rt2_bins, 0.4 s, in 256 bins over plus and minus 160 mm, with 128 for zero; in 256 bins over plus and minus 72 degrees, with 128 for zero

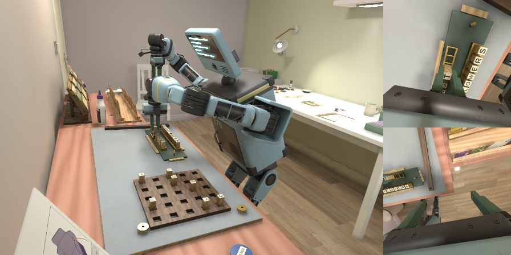R 365 -350 1257, 0 0 -100, 0 -100 0, 110. L 452 -66 1066, 0 0 -100, -100 0 0, 16. Base. Camera 761 1087 1509, -38 -86 -35, -92 39 4

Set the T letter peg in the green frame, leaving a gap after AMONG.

0 128 128 128 128 128 128 0 129 129 122 128 128 128 254 128 128 128
